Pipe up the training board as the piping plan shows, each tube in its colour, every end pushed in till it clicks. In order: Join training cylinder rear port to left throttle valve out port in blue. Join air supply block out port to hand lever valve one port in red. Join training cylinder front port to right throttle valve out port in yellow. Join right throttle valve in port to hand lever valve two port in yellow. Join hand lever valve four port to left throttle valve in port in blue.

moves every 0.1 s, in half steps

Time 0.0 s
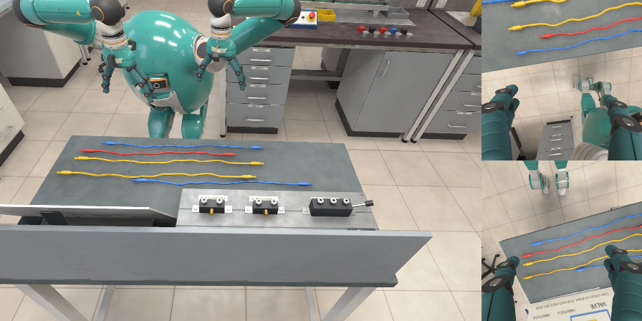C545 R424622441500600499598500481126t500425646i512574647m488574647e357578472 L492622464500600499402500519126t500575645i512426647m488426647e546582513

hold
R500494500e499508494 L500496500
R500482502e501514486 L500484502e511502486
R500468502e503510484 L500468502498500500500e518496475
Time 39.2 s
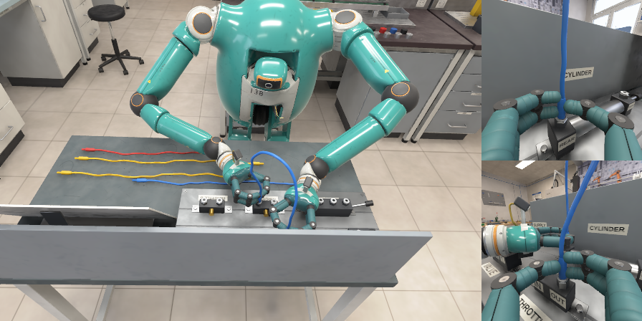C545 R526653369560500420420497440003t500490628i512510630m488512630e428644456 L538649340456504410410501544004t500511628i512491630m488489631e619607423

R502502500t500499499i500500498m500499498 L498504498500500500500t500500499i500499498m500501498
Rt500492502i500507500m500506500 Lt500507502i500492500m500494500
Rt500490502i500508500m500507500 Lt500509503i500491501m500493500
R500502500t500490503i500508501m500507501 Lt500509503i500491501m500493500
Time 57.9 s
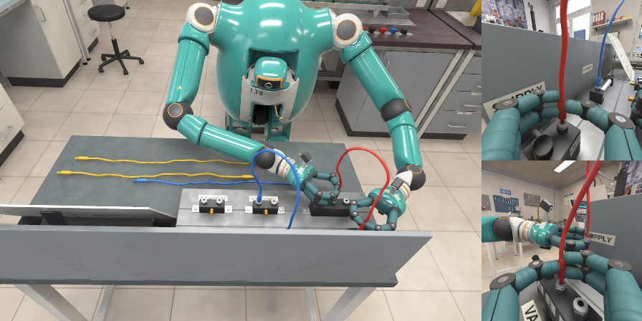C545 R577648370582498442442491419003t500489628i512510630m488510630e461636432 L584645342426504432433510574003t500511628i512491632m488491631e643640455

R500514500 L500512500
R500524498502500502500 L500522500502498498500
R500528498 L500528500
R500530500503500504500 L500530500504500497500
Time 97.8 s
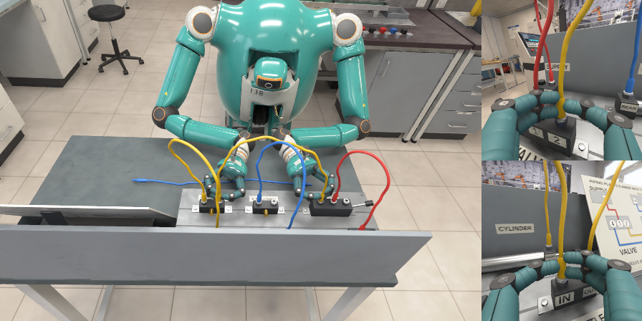C545 R497653368471500404404494529004t500489628i512510630m488511630e445654454 L567651369542506409409509459004t500511628i512489630m488489630e612655450

Rt500491502i500509500m500508500 Lt500510502i500492500m500492500
Rt500491502i500509501m500508501 Lt500510502i500492501m500492500
R500502500t500496501i500504501m500504501 L500504500t500504501i500496501
Rt500499500i500501500m500501500 Li500499501m500499501
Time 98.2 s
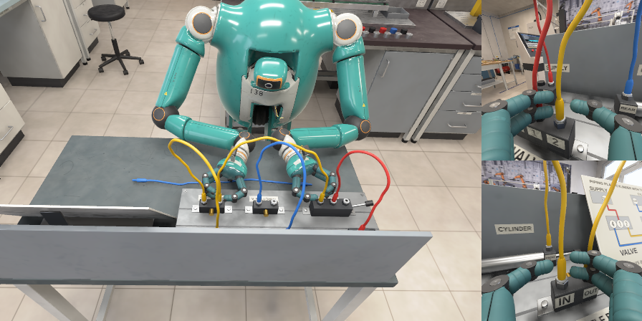C545 R496653367471500404405494529021t500480630i512518630m488518631e445654454 L567651368542505409409509459021t500520630i512482630m488482630e612654450

Rt500501500 Li500501500m500501500
R500504502 L502506502
R500506502 L502508502m500501500
Le503496495
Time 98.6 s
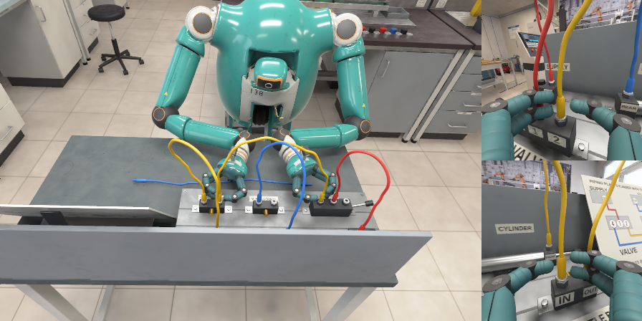C545 R497654367471500404405494529021t500480630i512519630m488519631e445654454 L567652369542505409409509459021t500520630i512482631m488482630e612655450

hold
hold
hold
R501500508 L497500508
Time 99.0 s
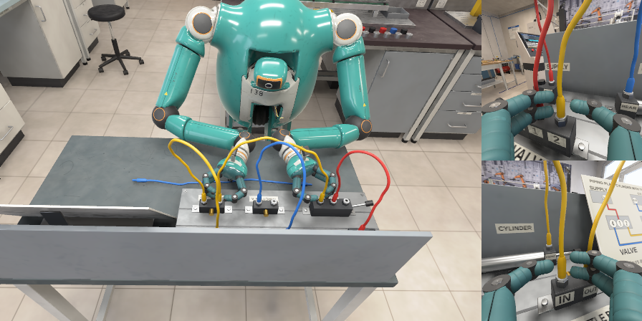C545 R497654368471500404405494529021t500481630i512519630m488518631e445654454 L567651369542505409409509458021t500520630i512482631m488482631e613654449

R505498518500498500500e492498503 L492498517500502500500
R508494527502490500500e479494507 L488494528502508500500
R509490533506484499500e467492513 L486490532502514500500
R507488537508476499500 L487486534500520500500
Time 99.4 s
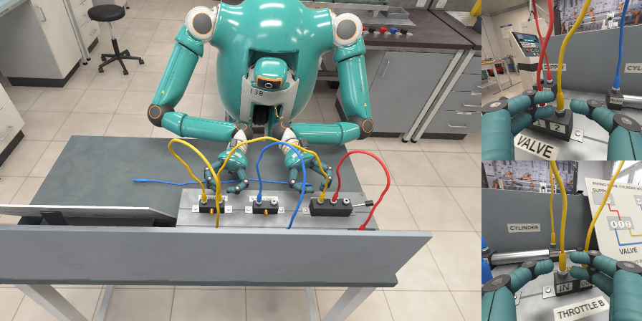C545 R498652373477502403403494522021t500481630i512519630m488518631e441653455 L565650374537506407407509464021t500520630i512482631m488482631e615655451

R507482535510470499500 L487484536500526500500
R507482535512466498500 L487484536502530502500
R507482533512466498500 L489484534502530502500
R507486533512466500500 L489488534502530500500
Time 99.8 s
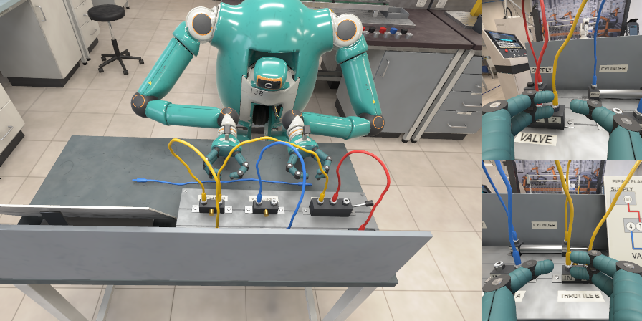C545 R501648381502510401400494497021t500481630i512519630m488518631e427646460 L561646381516507401402509485021t500520630i512482631m488482631e625653455

R507488533512466500500e437444511 L488490532502530500500
R505490532512466502500 L488492532502530502500
R500492528512466502500 L490494532504530501500
R493494523512466502500 L493498525504532499500e558462510
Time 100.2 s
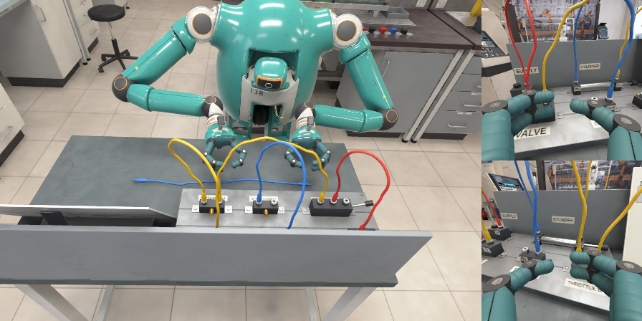C545 R502646389530521407405494468021t500481630i512519630m488518631e414633462 L558644389490509401401508511021t500520630i512482630m488482631e636649459

R487494520513464504500e440402517 L497496521502532500500e564452509
R482496515513464506500e446370504 L502496516504532499500
R477496509513464508500e457352498 L504498514506534499500
R471496506515464508500e469364510 L506500511506534499500
